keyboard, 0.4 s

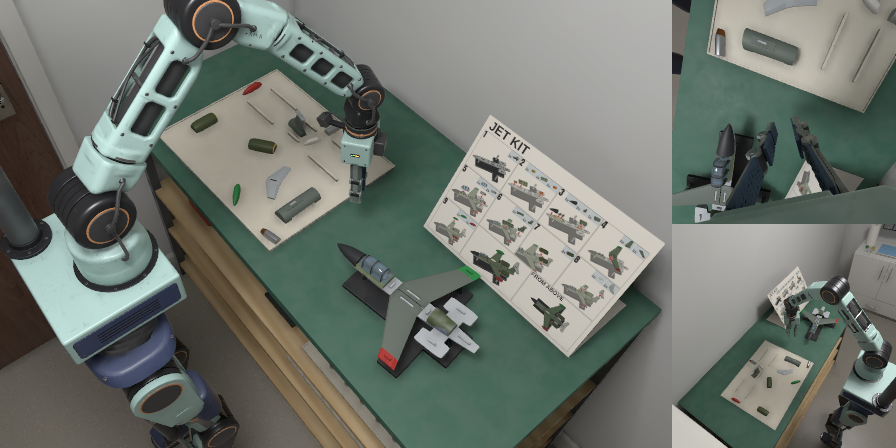R 53 1080 910, 0 100 -1, 24 1 97, 27. Base. Camera 1203, 0 80 60, 100 0 0

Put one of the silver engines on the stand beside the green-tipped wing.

> a22 f24 w111 q24
